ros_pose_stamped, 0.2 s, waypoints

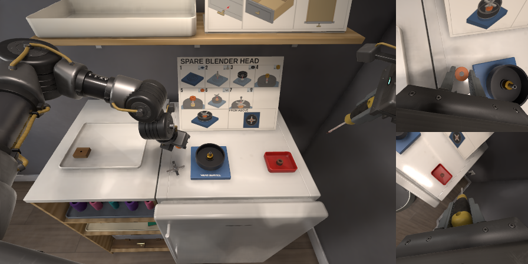R 526 -285 311, 42 -3 -91, 86 -31 41, 33. L 548 177 65, 49 -9 -87, -17 -98 0, 31. Base. Head 12 46. Camera 129 17 588, 67 14 -73, 21 -98 0
right_pose: {position: {x: 0.5260, y: -0.2847, z: 0.3111}, orientation: {x: 0.792, y: 0.572, z: 0.166, w: 0.136}}
right_gripper: {position: 0.0329}
left_pose: {position: {x: 0.5479, y: 0.1767, z: 0.0648}, orientation: {x: 0.962, y: -0.084, z: 0.257, w: 0.023}}
left_gripper: {position: 0.0306}
base: {forward: 0.0000, left: 0.0000, turn_left: 0.000}
head: {pan: 0.208, tilt: 0.811}

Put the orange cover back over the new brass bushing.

right_pose: {position: {x: 0.5261, y: -0.2849, z: 0.3115}, orientation: {x: 0.792, y: 0.571, z: 0.167, w: 0.136}}
right_gripper: {position: 0.0000}
left_pose: {position: {x: 0.5431, y: 0.1524, z: 0.0927}, orientation: {x: 0.960, y: -0.109, z: 0.256, w: 0.030}}
left_gripper: {position: 0.0003}
base: {forward: 0.0001, left: 0.0000, turn_left: 0.000}
head: {pan: 0.206, tilt: 0.811}
